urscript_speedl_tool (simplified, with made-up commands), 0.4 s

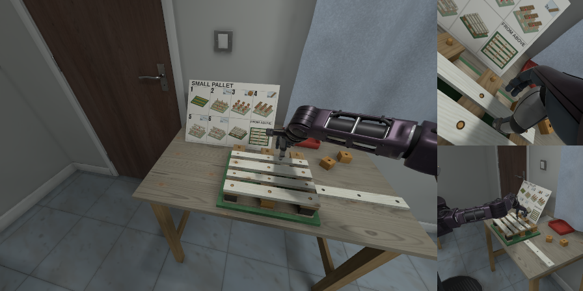R 219 379 450, 0 100 -1, 20 1 98, 47, tips 13 10 104, 20 69 105, 5 69 105, -8 33 56, -18 33 50. Base. Camera 486, 0 62 79, 100 0 0

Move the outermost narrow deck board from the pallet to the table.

speedl(in_tool([0.063, 0.011, 0.042, 0.00, 0.00, 0.00]), a=5)
rq_move(108)
set_thumb([0.000, 0.000, 0.000])
set_index([0.000, 0.000, 0.000])
set_middle([0.000, 0.000, 0.000])
set_ring([0.000, 0.000, 0.000])
set_little([0.000, 0.000, 0.000])
set_base([0.000, 0.000, 0.000])
